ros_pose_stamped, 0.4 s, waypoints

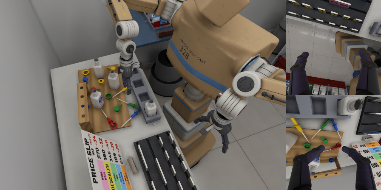R 391 -139 1046, 18 19 -96, 28 93 24, 44, tips 0 -31 146, 0 30 146. L 284 294 1136, 0 0 -100, 0 -100 0, 126, tips 0 75 146, 0 -74 147. Base. Camera 680 399 1876, -33 -46 -83, -81 59 0
right_pose: {position: {x: 0.3910, y: -0.1395, z: 1.0462}, orientation: {x: 0.152, y: 0.979, z: 0.111, w: 0.077}}
right_gripper: {position: 0.0439}
right_thumb: {thumb_x: 0.0000, thumb_y: -0.0306, thumb_z: 0.1457}
right_index: {index_x: 0.0000, index_y: 0.0299, index_z: 0.1463}
left_pose: {position: {x: 0.2835, y: 0.2935, z: 1.1363}, orientation: {x: 1.000, y: 0.000, z: 0.000, w: 0.001}}
left_gripper: {position: 0.1261}
left_thumb: {thumb_x: 0.0000, thumb_y: 0.0746, thumb_z: 0.1460}
left_index: {index_x: 0.0000, index_y: -0.0740, index_z: 0.1466}
base: {forward: 0.0000, left: 0.0000, turn_left: 0.000}

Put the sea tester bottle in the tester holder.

right_pose: {position: {x: 0.4526, y: -0.2017, z: 1.0498}, orientation: {x: 0.405, y: 0.908, z: 0.108, w: 0.001}}
right_gripper: {position: 0.0437}
right_thumb: {thumb_x: 0.0000, thumb_y: -0.0307, thumb_z: 0.1457}
right_index: {index_x: 0.0000, index_y: 0.0300, index_z: 0.1462}
left_pose: {position: {x: 0.2829, y: 0.2935, z: 1.1362}, orientation: {x: 1.000, y: 0.000, z: -0.001, w: 0.001}}
